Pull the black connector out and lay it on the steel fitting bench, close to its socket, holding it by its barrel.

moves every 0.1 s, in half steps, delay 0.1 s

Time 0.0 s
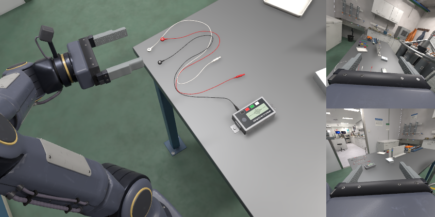C563 R564665264508507599600495493110e536593174 L473645360592507538538473412110e437589283

hold
L507504502501504502500
L520514503503508503500
L541530506506516504500
R499498498 L557544510507524506495
L569554512508528510500
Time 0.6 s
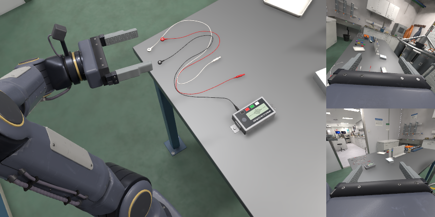C563 R564665264508507599600495493110e536594174 L479650361595508529530477408110e438588290

L573558510511530511486
R500500500 L574558508511534511500
L569558507511534511487
L567558506511534511500
L559554503510532509491
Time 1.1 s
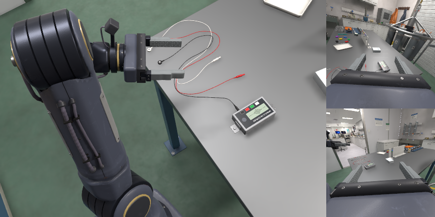C563 R564665264508507599600495493110e536593174 L499666364599517500502488401086e456591320

L554550500510532509500
L551550499511534511490
L549550498511534511500
L544548498511532511491
L542546497511532511500
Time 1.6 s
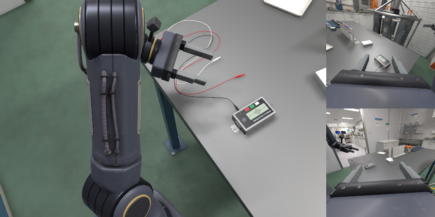C563 R564665264508507599600495493110e536593174 L514680364592528472472496404060e474601335

L536546494511532511490
L531544492511532511500
L529542491511534511491
L526540490513534510500
L522538489513532510490
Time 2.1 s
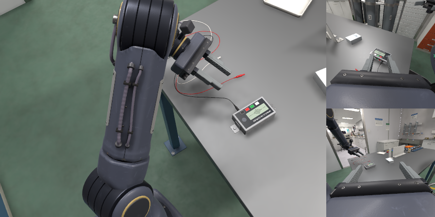C563 R564665264508507599600495493110e536593174 L524693363575540448443500418039e486609342

L516536487511532511500
L514536486511534511500
L512534487511532511500
L508530486511530511500
L504524488507524508500
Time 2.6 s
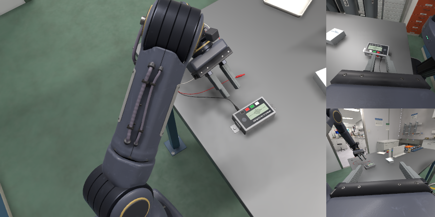C563 R564665264508507599600495493110e536593174 L528703360552553433421501439029e495616344

L500516489507518506500
L500506494503510503500
L499500496
hold
hold
hold
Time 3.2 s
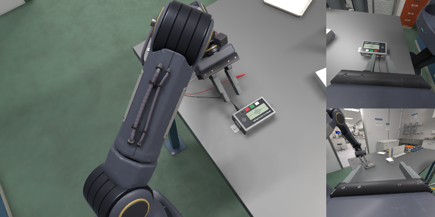C563 R564665264508507599600495493110e536593174 L528706358542557429414500449029e499618344

hold
hold
L499498496
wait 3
L499500498
L500504496
L503510492
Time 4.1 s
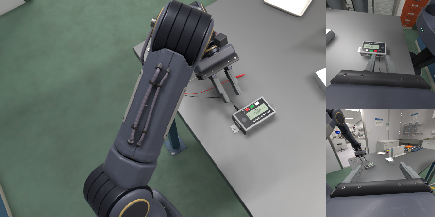C563 R564665264508507599600495493110e536593174 L528706358542557429414500449029e499618344

L505516491e514510499
L508522488
L509524486
L507520484
L506516487
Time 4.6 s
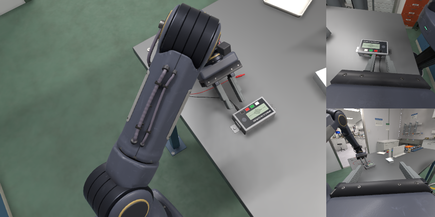C563 R564665264508507599600495493110e536593174 L531712355542557429414500449029e502621344

L503510490
L502506493
hold
L499500498
L499500498502500499471
hold
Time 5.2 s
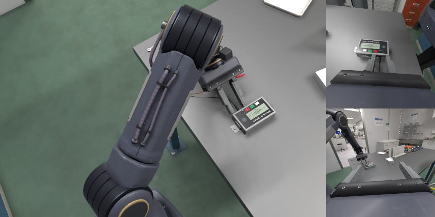C563 R564665264508507599600495493110e536593174 L532714354542557429414500449029e503621344

hold
hold
hold
hold
hold
hold
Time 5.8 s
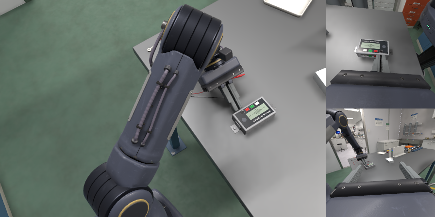C563 R564665264508507599600495493110e536593174 L532714354543557430414501448005e503621344

L497500499
L494500502
L492500507
L488500513501500502500
L486500518
L486498518
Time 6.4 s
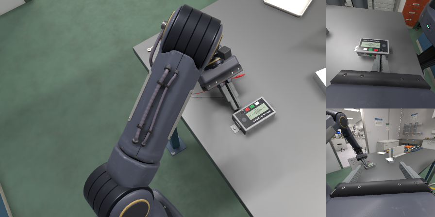C563 R564665264508507599600495493110e536593174 L531714355543557429414500448005e503622345

L490498513
L493498509
hold
hold
hold
L497500503
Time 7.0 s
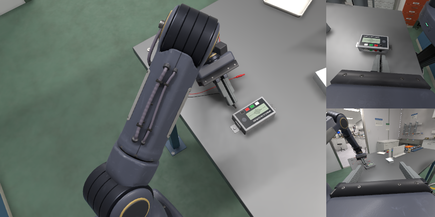C563 R564665264508507599600495493110e536593174 L529714358542557430414500449005e502623346

L494502507
L494506507
L496508506
L497508503
L496508500
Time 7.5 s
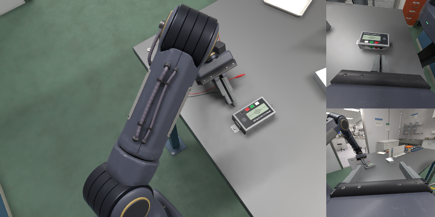C563 R564665264508507599600495493110e536593174 L528716360542557430414500449005e502625348

L497504499
hold
hold
hold
L499498498500500500524
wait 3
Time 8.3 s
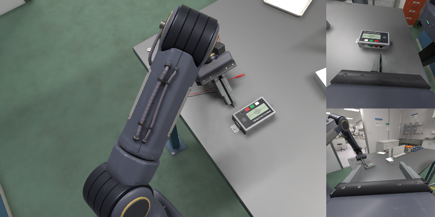C563 R564665264508507599600495493110e536593174 L528717360542557430414500448005e502626348

hold
hold
L497494499
L496484501
L495468504
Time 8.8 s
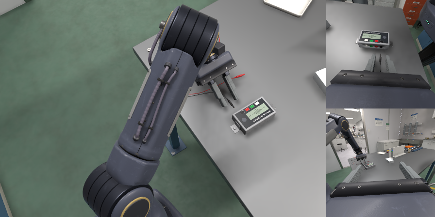C563 R564665264508507599600495493110e536593174 L528717360542557430414500449029e502626348

L491450510
L486436520
L481424529e483474489
L479426530
L480436527
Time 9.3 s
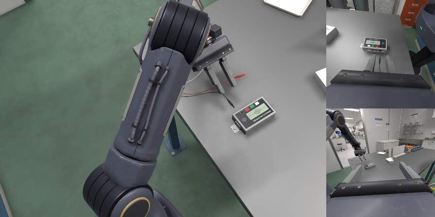C563 R564665264508507599600495493110e536593174 L525703365542557430414500448029e498619346

L483450524
L488466518
L493480509e487496505
Le489498504
hold
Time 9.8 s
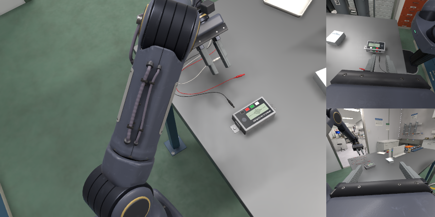C563 R564665264508507599600495493110e536593174 L521691371542557430414500448029e493616346

hold
hold
hold
hold
hold
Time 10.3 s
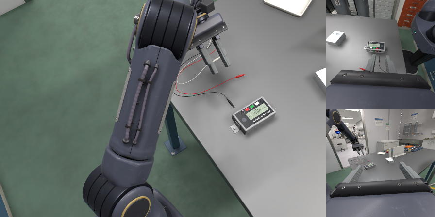C563 R564665264508507599600495493110e536593174 L521691371542557430414500449029e492616346

hold
hold
hold
hold
hold
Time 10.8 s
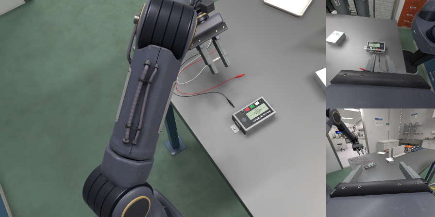C563 R564665264508507599600495493110e536593174 L521691371542557430414500449029e492616346

hold
hold
hold
hold
hold
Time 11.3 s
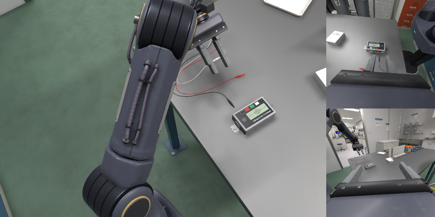C563 R564665264508507599600495493110e536593174 L521691371542557430414500449029e492616346

done
